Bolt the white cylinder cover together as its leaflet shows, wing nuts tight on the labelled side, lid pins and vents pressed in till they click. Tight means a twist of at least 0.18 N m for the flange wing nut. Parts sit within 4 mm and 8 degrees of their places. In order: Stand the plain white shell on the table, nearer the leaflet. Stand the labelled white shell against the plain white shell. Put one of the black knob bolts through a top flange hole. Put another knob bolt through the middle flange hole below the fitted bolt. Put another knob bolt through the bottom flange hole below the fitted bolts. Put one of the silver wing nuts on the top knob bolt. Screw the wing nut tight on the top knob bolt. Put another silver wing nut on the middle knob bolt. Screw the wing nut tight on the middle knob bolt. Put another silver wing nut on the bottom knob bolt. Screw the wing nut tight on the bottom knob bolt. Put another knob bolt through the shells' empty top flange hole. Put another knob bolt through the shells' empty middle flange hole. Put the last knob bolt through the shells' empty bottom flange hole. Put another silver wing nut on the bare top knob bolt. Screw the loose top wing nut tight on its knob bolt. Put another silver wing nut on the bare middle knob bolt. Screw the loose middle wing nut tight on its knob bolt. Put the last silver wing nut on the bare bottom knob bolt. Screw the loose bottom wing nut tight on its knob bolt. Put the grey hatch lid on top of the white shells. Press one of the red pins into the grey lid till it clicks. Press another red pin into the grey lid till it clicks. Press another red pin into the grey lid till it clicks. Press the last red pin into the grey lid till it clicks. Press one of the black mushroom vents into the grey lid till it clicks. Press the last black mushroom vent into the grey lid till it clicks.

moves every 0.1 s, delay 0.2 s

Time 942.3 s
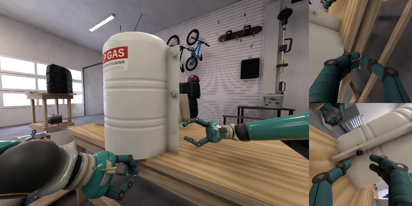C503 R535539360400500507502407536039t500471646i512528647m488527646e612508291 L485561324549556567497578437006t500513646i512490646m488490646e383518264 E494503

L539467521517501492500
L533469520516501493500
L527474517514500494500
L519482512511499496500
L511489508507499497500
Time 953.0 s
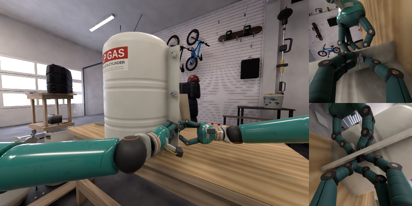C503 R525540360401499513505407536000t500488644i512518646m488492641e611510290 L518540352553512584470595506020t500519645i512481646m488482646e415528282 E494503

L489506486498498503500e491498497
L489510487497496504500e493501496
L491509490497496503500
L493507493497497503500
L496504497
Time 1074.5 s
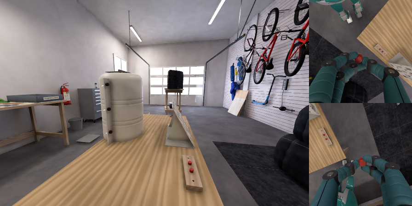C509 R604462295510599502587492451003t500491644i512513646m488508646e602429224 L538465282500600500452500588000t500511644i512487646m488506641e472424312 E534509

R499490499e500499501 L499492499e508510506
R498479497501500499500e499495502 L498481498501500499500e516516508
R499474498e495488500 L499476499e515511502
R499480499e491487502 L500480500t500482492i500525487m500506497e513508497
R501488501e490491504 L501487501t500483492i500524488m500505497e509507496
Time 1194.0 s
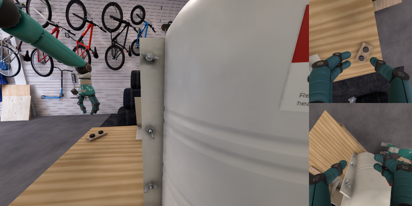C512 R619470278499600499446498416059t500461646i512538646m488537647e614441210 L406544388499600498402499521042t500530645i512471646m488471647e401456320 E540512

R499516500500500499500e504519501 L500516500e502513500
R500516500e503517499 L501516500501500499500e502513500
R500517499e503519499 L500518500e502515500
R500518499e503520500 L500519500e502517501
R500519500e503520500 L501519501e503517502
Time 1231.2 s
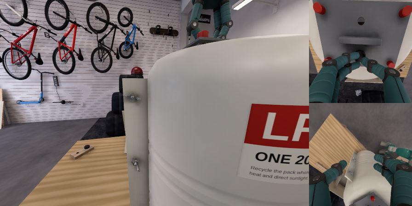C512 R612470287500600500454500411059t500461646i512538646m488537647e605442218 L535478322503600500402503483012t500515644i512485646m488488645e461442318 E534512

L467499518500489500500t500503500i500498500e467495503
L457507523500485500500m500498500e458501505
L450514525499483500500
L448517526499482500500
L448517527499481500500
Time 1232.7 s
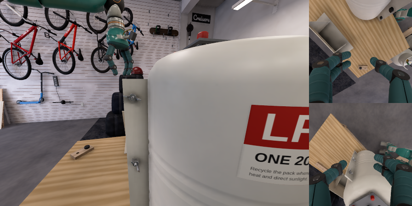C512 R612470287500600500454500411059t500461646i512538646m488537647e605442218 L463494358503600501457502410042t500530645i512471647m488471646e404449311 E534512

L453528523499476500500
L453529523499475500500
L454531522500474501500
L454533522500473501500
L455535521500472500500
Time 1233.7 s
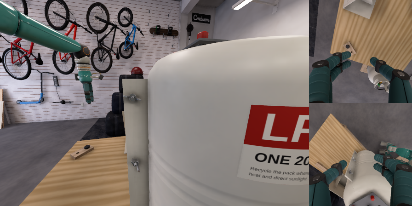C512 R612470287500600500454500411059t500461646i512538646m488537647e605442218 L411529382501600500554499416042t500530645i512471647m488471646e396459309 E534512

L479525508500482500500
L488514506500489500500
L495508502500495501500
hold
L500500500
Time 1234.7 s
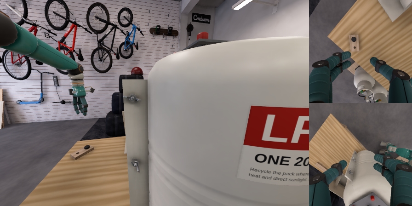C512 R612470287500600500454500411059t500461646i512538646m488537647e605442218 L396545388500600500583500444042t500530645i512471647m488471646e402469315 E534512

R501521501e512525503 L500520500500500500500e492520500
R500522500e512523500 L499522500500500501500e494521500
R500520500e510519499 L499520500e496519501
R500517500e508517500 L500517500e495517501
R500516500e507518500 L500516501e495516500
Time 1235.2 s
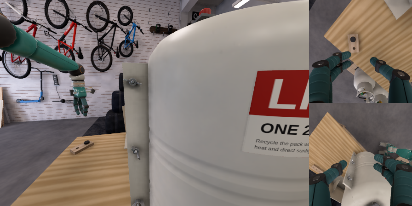C512 R612473288499600498454498411059t500461646i512538646m488537647e611445221 L397547388499600498583500444042t500530645i512471647m488471646e400470316 E534512

R499516499e506517500 L500516500e497516500
R499513499e504515499 L500514500e497514500
R500516500e504518500 L500516500e498516500
R500517500e504518500 L501517501e499517499
R500516500e504517499 L500516501501500499500e498515499
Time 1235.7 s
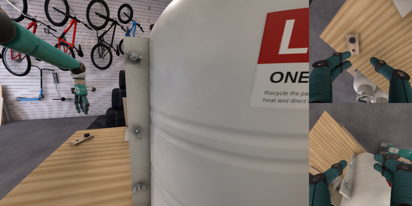C512 R613469289499600499454498411059t500461646i512538646m488537647e615442222 L397544389498600498583500444042t500530645i512471647m488471646e399466317 E534512

R500514500e503515499 L501515500e498513499
R499513499e503514499 L501514500e500513499
R499512499501500500500e502514499 L500512500e500513500
R500517500e503519500 L500517500e500516500
R500519500e503521501 L500519500e500518500
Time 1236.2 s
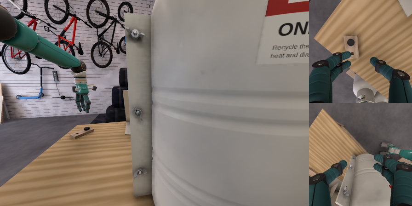C512 R614468290499600499454498411059t500461646i512538646m488537647e618441223 L398542391500600499583500444042t500530645i512471647m488471646e399465318 E534512

R500520500e503520500 L500520501e500518500
R500519499e503519500 L501520501e500518500
R500519500e503520500 L500520500e500518500
R500519500e503520501 L500519500e500517500
R499518500500500499500e503519500 L500518501e500515500
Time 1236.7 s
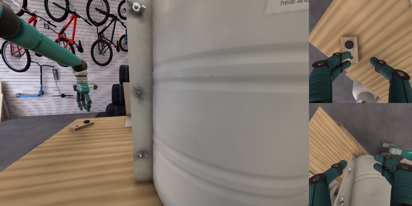C512 R615466291499600499454499411059t500461646i512538646m488537647e620440224 L399541392500600499583500444042t500530645i512471647m488471646e399463320 E534512

R500515499e503517500 L501516501501500500500e500514500
R500511499e501515501 L501512500e500511499
Re500509501 Le500507499
L500500500500500499500
hold
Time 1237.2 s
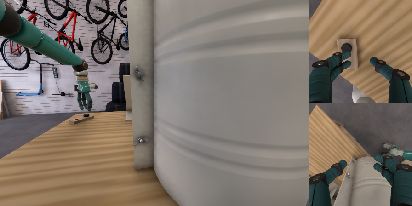C512 R615465291500600500454500411059t500461646i512538646m488537647e622440225 L400540392499600500583500445042t500530645i512471647m488471646e400461320 E534512

R500502500 L500502500
hold
hold
L498502502t500498500i500502500m500501500
L495504505t500494499i500505499m500504499
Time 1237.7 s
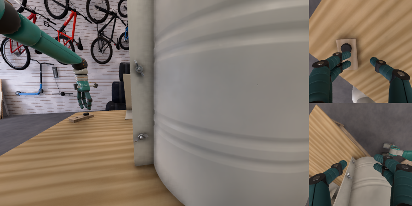C512 R615464291500600500454500411059t500461646i512538646m488537647e622439225 L400539393500600500583500445042t500530645i512471647m488471646e400460320 E534512

L492507509t500498500i500502500m500502500
L489509511t500501500i500499500m500500501
L488510512
L489509512501500501500m500499500
L491507510
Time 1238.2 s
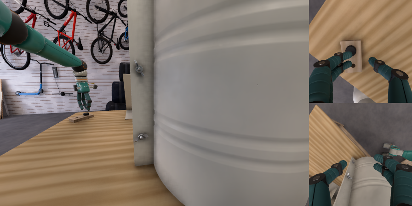C512 R615464291500600500454500411059t500461646i512538646m488537647e622439225 L396541396501600500583499445037t500527645i512474646m488473646e401467323 E534512

L494505506500500501500
L497503503
hold
R500500500501500500500
hold
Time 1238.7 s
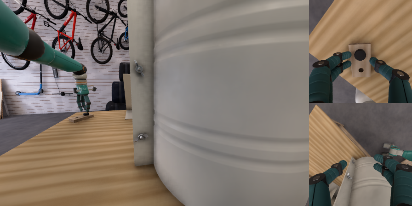C512 R615464291500600500454500411059t500461646i512538646m488537647e622439225 L393545400500600500583500445039t500529645i512472647m488472647e406475327 E534512

hold
L500503500
L500505500
L501506500
L501507500
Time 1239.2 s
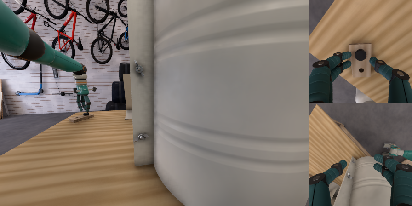C512 R615464291500600500454500411059t500461646i512538646m488537647e622439225 L392545400500600500583500445040t500529645i512472647m488472647e406476327 E534512

L501508499
L500509499
L501507500
L501505500
hold
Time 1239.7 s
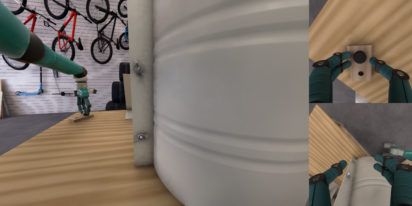C512 R615464291500600500454500411059t500461646i512538646m488537647e622439225 L393549400500600500583500445040t500529645i512472647m488472647e406477327 E534512

L500501500
hold
hold
L500499501t500497500i500504500m500504500
Lt500496500i500505500m500505500
Lt500496500i500505500m500505500
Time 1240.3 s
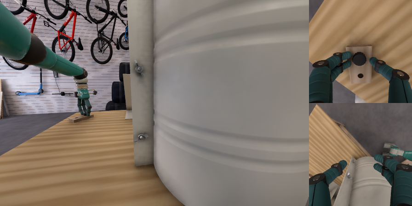C512 R615464291500600500454500411059t500461646i512538646m488537647e622439225 L393550400500600500583500445040t500529645i512472647m488472647e407478327 E534512

Lt500496500i500505500m500505500
Lt500496500i500505500m500505500
Lt500496500i500505500m500505500
Lt500501500i500502500m500502500
Lt500490496i500508497m500508497
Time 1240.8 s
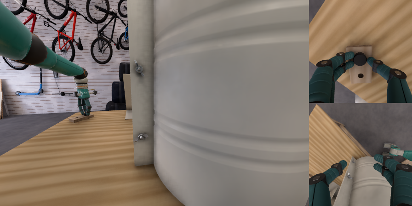C512 R615464291500600500454500411059t500461646i512538646m488537647e622439225 L393550400500600500583500445027t500523645i512479647m488479647e407478328 E534512

Lt500478491i500517494m500517494
Lt500469485i500523490m500523490
L500499500t500471486
L500498500t500471485i500523490m500523490
L500496500i500524490
L500494500t500472486
L500492500
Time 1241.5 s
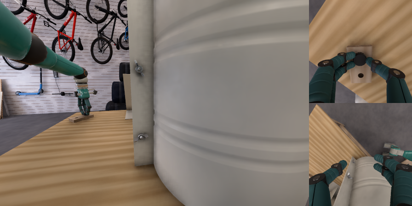C512 R615464291500600500454500411059t500461646i512538646m488537647e622439225 L393550400500600500583500445021t500520644i512481646m488481646e407478328 E534512

L500488500
L500486500
L500486500
L500489500
L500494500
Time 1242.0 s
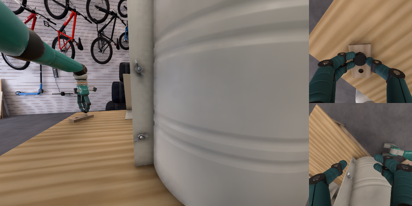C512 R615464291500600500454500411059t500461646i512538646m488537647e622439225 L393544400500600500583501444021t500520644i512481646m488481646e406475327 E534512

L500498500
hold
hold
L500497500
L500492500
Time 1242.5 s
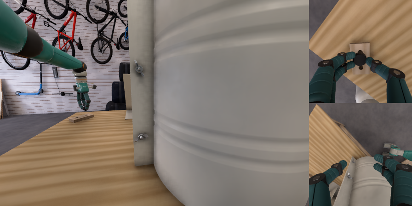C512 R615464291500600500454500411059t500461646i512538646m488537647e622439225 L393541400500600500583500445021t500520644i512481646m488481646e406473327 E534512

L503484498500502500500
L507476495500505500500
L512468491500509500500
L518462488500513500500
L524457484500518500500
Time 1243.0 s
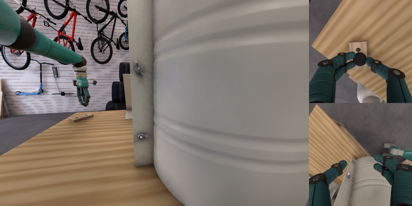C512 R615464291500600500454500411059t500461646i512538646m488537647e622439225 L395533399499600500580501440021t500520644i512481646m488481646e404469325 E534512

L528456481499521500500
L530455479499523499500
L531457478499524499500e499467483
L533458478499525500500
L533460478500526500500
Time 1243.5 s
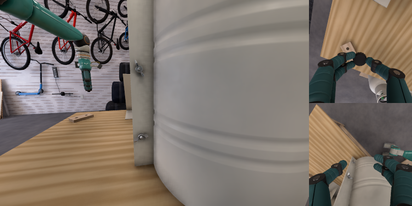C512 R615464291500600500454500411059t500461646i512538646m488537647e622439225 L409509389500600500553500415021t500520644i512481646m488481646e401446316 E534512

L534462477500527499500
L535462476499527499500
L537464475499528500500
L538467474499529500500
L540469473499531500500
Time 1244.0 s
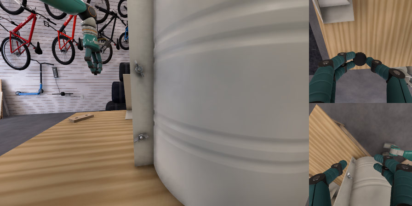C512 R615464291500600500454500411059t500461646i512538646m488537647e622439225 L429487377500600500504500400021t500520644i512481646m488481646e400434308 E534512

L540473473500531500500e503501505
L541477473500531499500e508493502
L542481472499532499500e512489502
L543485472499532500500e515487502
R500500500 L541488473499531500500e516484500
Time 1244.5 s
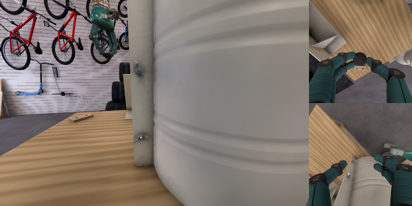C512 R615464291500600500454500411059t500461646i512538646m488537647e622439225 L451472362500600500447500415021t500520644i512481646m488481646e402432307 E534512

L536492476499528499500e516484499
L531495480499523499500e513487498
L522499486500516499500e509494501
L513500492500510499500e505499502
L506500496e502501502
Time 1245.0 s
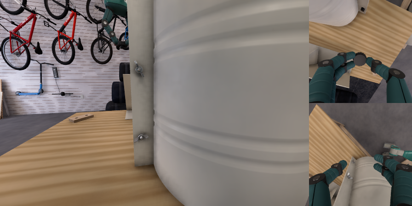C512 R615464291500600500454500411059t500461646i512538646m488537647e622439225 L471467349500600499412499453021t500520644i512481646m488481646e411424307 E534512

hold
hold
hold
R500499500 L499498500500501500500
R500494500e499494500 L499494500e499497501
R499488499e498488500 L500488500e499491501
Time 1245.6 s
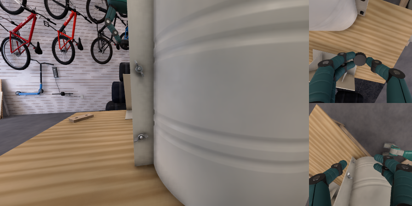C512 R615464291500600500454500411059t500461646i512538646m488537647e622439225 L473467348500600499409500458021t500520644i512481646m488481646e412423308 E534512

R499483499e498483499 L500484500e500484499
R500479500e497480499 L500480500e500480497
R501475500e495477500 L500475500e501477496
R500474500e495477500 L500473500501500499500e502476496
R500476500e496478500 L500475499e501477496
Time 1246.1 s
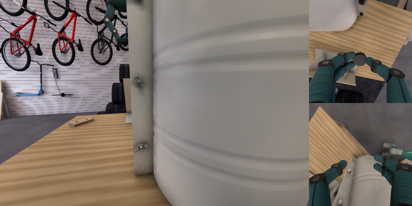C512 R614462291500600501454500411059t500461646i512538646m488537647e620440224 L473465347501600499409500459021t500520644i512481646m488481646e412425307 E534512

R500478500501500499500e497479499 L500478500e502477496
R500480500e497480498 L500480500e502477497
R500480500e497480499 L500481499e502478497
R500479500e496480500 L500480500e501477496
R499479499e496479500 L500479500e502476496
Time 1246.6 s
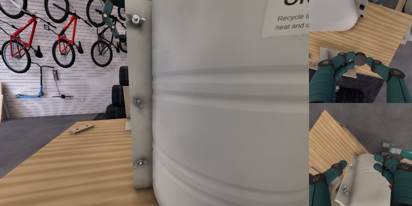C512 R614461290501600501454501411059t500461646i512538646m488537647e618438223 L472463346501600499409501458021t500520644i512481646m488481646e412423304 E534512

R499478499e496479499 L500478500e502476496
R500479500e496479499 L500480499e501475495
R500478500e495478499 L500479499e501474494
R500479500e495477499 L500479500e502474494
R500479499e494477498 L500479500e502473493
